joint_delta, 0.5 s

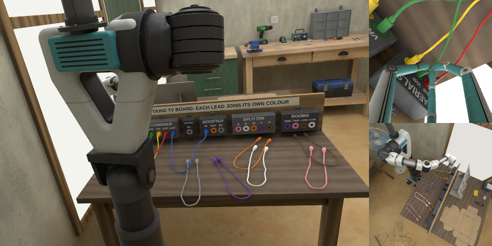R joints 76 -23 -110 53 83 -65 -46, 542 308 62, 10 10 -99, -60 80 2, 4, tips 0 -8 198, 5 8 200, -3 7 199. Torso joints 482. Base. Camera -497 -338 616, 87 29 -40, 27 -96 -11

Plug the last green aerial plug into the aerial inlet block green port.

R513535495585462512556507t500514495i481483490m516485491 B501501500
